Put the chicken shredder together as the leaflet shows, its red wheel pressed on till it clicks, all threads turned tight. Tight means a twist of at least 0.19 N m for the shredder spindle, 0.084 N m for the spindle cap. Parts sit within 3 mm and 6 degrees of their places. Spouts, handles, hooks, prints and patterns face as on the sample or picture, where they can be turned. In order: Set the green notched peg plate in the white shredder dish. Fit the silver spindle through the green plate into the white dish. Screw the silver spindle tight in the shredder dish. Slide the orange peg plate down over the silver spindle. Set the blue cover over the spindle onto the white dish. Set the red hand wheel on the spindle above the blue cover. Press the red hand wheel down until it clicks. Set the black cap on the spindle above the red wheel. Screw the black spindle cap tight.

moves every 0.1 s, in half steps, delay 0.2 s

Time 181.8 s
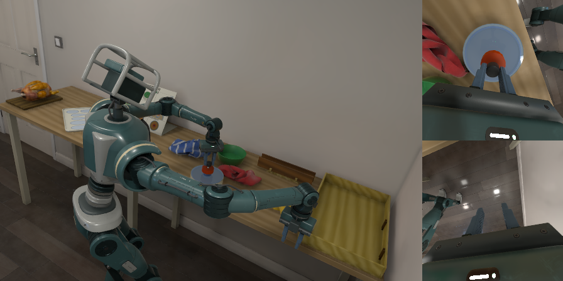C528 R589706451500600500583500445039e517652432 L518713578500600500402500479027e457660623

L500506500500538500500
L500508500500540500500
L500506500500548500500
L502506500500560500500
L502508500500580500500
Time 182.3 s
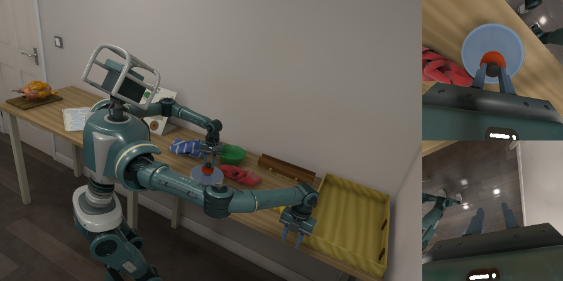C528 R589706451500600500583500445039e517652432 L518715578500600500401500513027e457661623

L502508500500598500500
L502508500502606500500
L500508500502606500500
L500508500500606500500
L500508500502606500500
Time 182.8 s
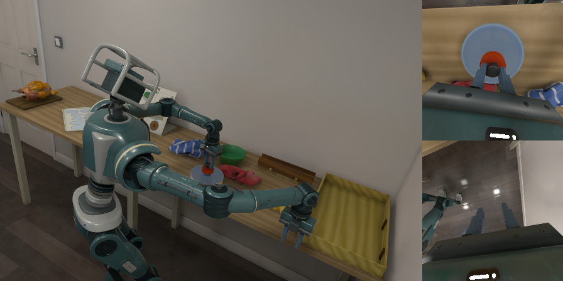C528 R589706451500600500583500445039e517652432 L518715578500600500437500577027e457661623

L500508500502606500500
L500508500502606500500
L500508500502608500500
L500508500502606500500
L500508500502606500500
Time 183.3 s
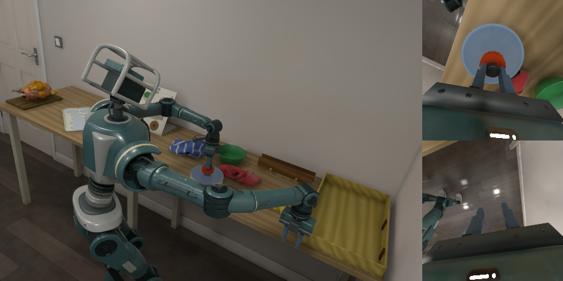C528 R589706451500600500583500445039e517652432 L518715578500600500528500596027e457661623

L500508500502606500500
L500508500500608500500
L500508500500608500500
L500508500502608498500
L500508500500606498500
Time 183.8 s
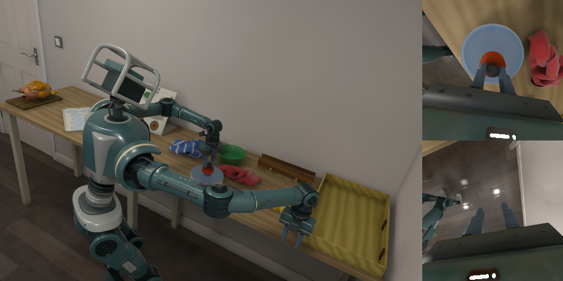C528 R589706451500600500583500445039e517652432 L518715578500600500595500532027e457661623

L500508500500606500500
L500508500500606500500
L500508500500608498500
L500508500500608498500
L500508500500608500500
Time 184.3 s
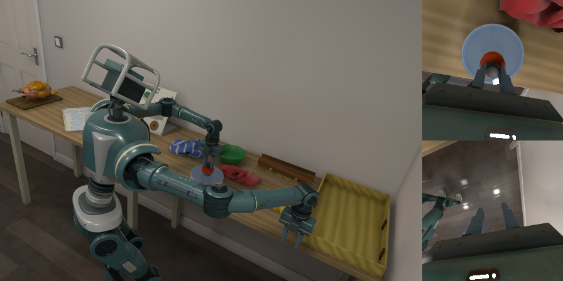C528 R589706451500600500583500445039e517652432 L518715578500600500580500440027e457661623

L500508500500604500500
L500506500500588500500
L500506500500568500500
L500506500500540500500
L500506500500516500500
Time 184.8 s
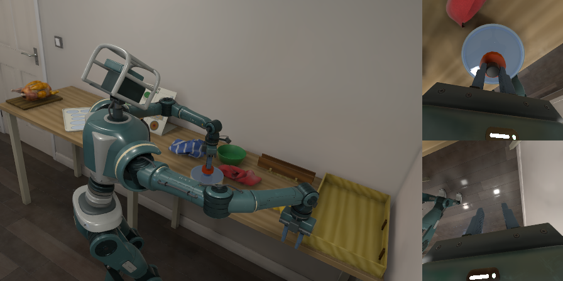C528 R589706451500600500583500445039e517652432 L518715578500600500500500400027e457661623

hold
hold
L500504500500472500510
L500502500500442500509
L502500500498416500500
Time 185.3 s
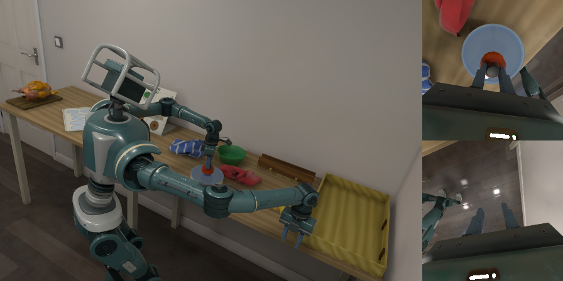C528 R589706451500600500583500445039e517652432 L518715578500600500482500402027e457661623

L502496498498400498500
L500496498500390498500
L500498500500390500500
L500498500500390500500e502494500
L500500500500390500500
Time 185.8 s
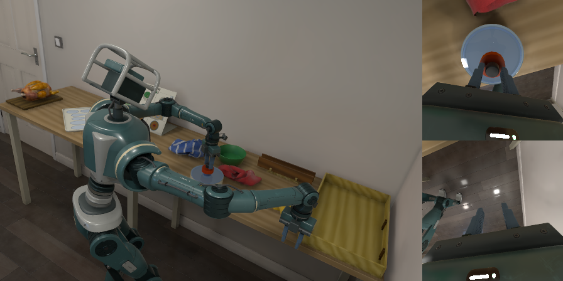C528 R589706451500600500583500445039e517652432 L518715578501600500554500416036e457661623

L500500500500390500500
L500502500498390500500
L502500500500390500500
L502500500500388500500
L500500500500390498500
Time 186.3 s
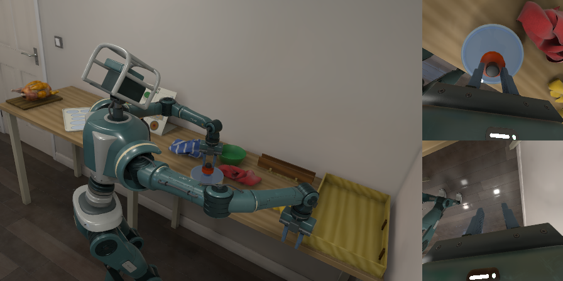C528 R590706451500600500583500445039e517652432 L518715578500600500600500500036e457660623

L500500500500390498500
L500500500500390500500
L500500500500390500500e500494500
L500500500500390500500
L500500502500390500500
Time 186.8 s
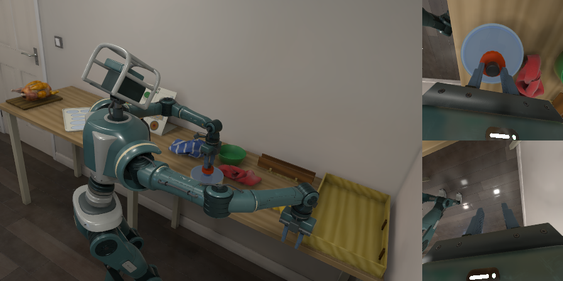C528 R589706451500600500583500445039e517652432 L518715578500600500553500585036e457660623

L500502502500390500500
L500500502500390498500
L500500500500392498500
L500500500500394500500
L500500500498408500500
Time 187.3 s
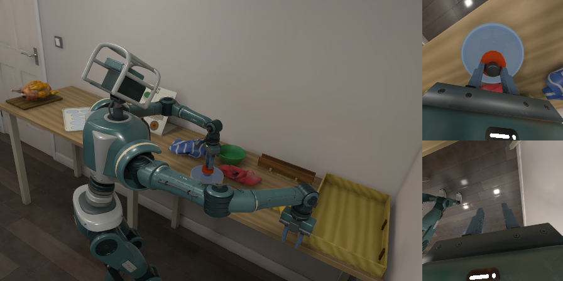C528 R590706451500600500583500445039e517652432 L518715578500600500457500590036e457660623

L500500500500432500464
L500500500500484500500
L500500500500540500500
L500500500500580500500
L500500500500600500500
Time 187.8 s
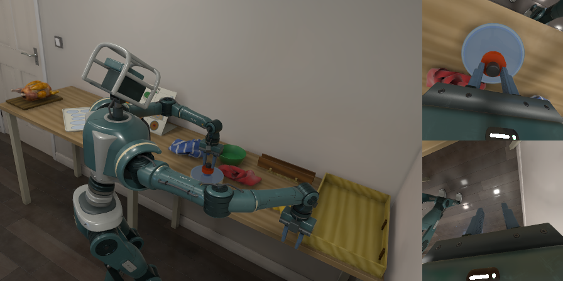C528 R589706451500600500583500445039e517652432 L518715578500600500411500546036e457660623

L500502500500608500500
L500504500500610500500
L500504498500610500500
L500506498502610500500
L500508500502610500500
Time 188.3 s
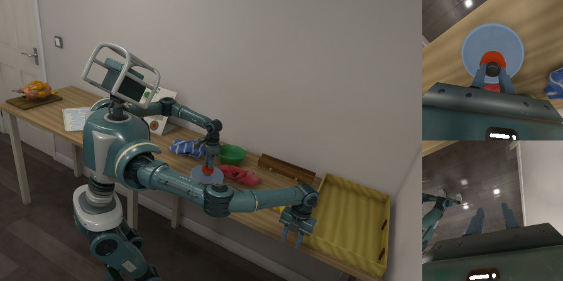C528 R589706451500600500583500445039e517652432 L518715578500600500478500598027e457660623

L500510500500610500500
L500510500502610500500
L500510500502610500500
L500510500502610500500
L500510500502612500500
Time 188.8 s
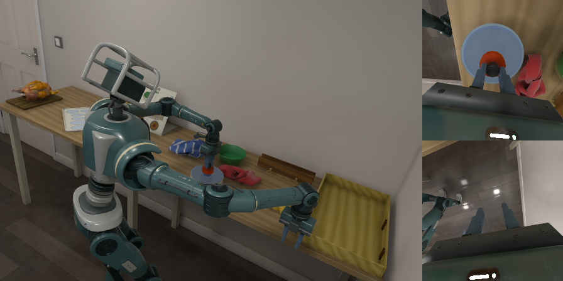C528 R589706451500600500583500445039e517652432 L518715578500600500570500571027e457660623

L500510500502610500500
L500510500502610500500
L500510500502610500500
L500510500500612500500
L500510500500612500500
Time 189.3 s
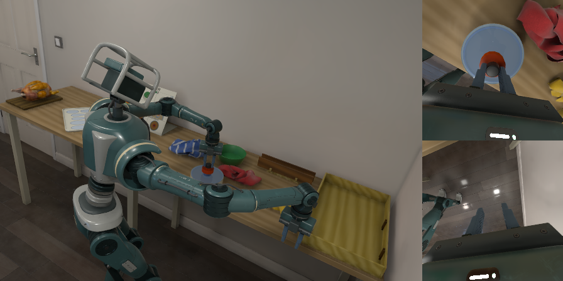C528 R589706451500600500583500445039e517652432 L518715578500600500598500479027e457660623

L500510500500610498500
L500508500500610498500
L502506500500608500500
L502504500500592500500
L502502500500568498510
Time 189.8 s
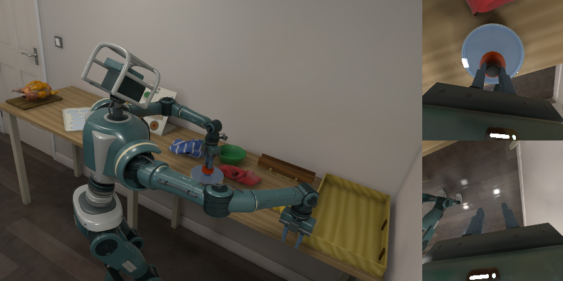C528 R589706451500600500583500445039e517652432 L518715578500600500535500406027e457660623

L502502500500516498509
L500500500500462500500
L498498500500420500500
L500498498500400500500
L502500500500392500500
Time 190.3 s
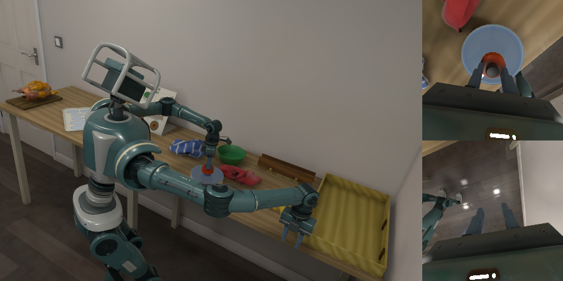C528 R590706451500600500583500445039e517652432 L518715578500600500501500400037e457660623

L500500500500390500500
L500500500500388498500
L500500500500388498500
L500500500498390500500
L500500500498390500500
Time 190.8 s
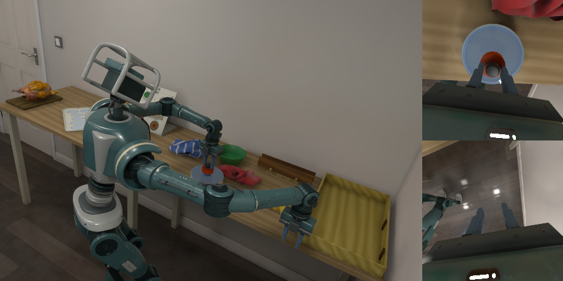C528 R590706451500600500583500445039e517652432 L518715578500600500583500444036e457660623

L502500500500390500500
L502500500500390500500e502494500
L500500500500390500500
L500500500500390500500
L500502500500390500500
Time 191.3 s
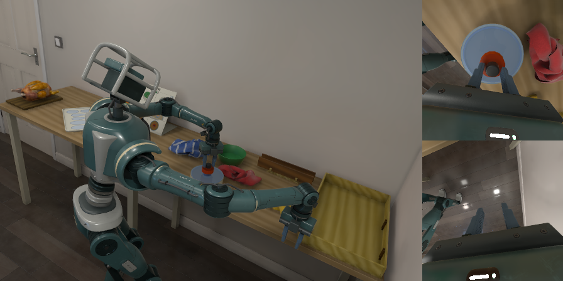C528 R589706451500600500583500445039e517652432 L518715578500600500592500539036e457660623

L500502500500390498500
L500500500500390498500
L500500500500390500500
L500500502500390500500
L500500500500390500500
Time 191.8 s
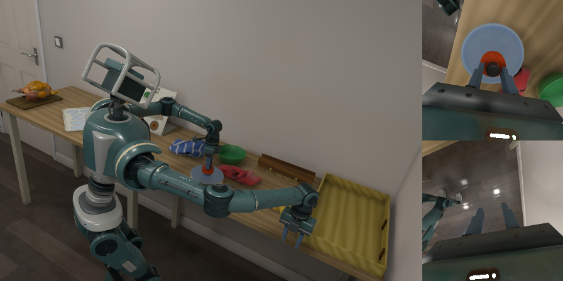C528 R590706451500600500583500445039e517652432 L518715578500600500516500599036e457660623

L500500502500390500500
Re498500500 L500500500500392500500e500494500
L500500500500408500500
L500500500500428500500
L500500500500460500500
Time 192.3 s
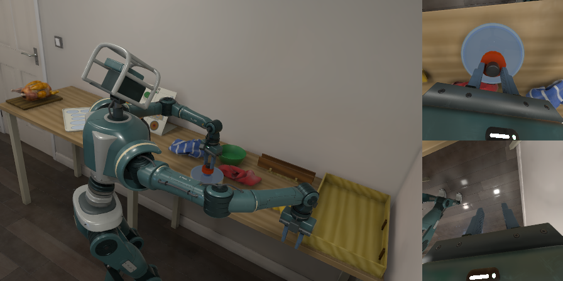C528 R589706451500600500583500445039e517652432 L518715578500600500426500567036e457660623

L500500500500486500500
hold
hold
L500500500500526500464
L500500500500556500500
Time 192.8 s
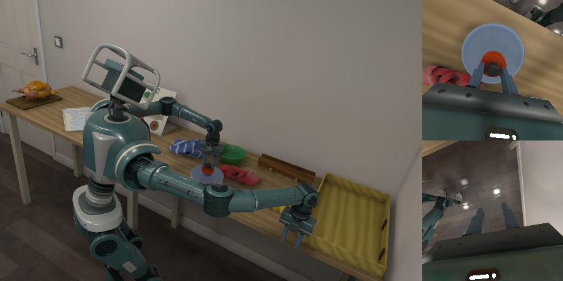C528 R589706451500600500583500445039e517652432 L518715578500600500408500538036e457659623

L500500500500584500500
L502500500500600500500
L502502500500608500500
L500504500500610500500
L500504498500610500500
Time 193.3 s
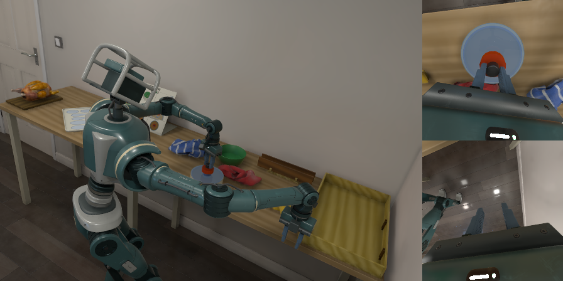C528 R589706451500600500583500445039e517652432 L518715578500600500442500581027e457659623

L500506498500610500500
L500508500500612500500
L500510500500610502500
L500510500500610502500
L500510500500610500500
